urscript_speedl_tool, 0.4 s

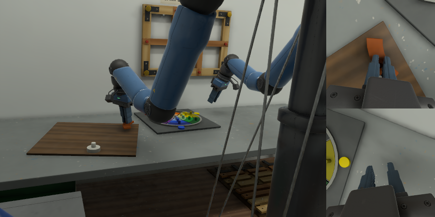R 272 329 1466, -31 92 23, 60 0 80, 28. L -137 362 1161, 13 98 16, 78 0 -63, 10. Base. Camera 409, 1 26 97, 100 -4 0

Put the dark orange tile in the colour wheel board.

speedl(in_tool([0.000, 0.000, 0.000, 0.00, 0.00, 0.00]), a=5) # right
rq_move(179) # right
speedl(in_tool([-0.004, -0.002, 0.012, 0.00, 0.01, 0.00]), a=5) # left
rq_move(254) # left
set_base([0.000, 0.000, 0.000])
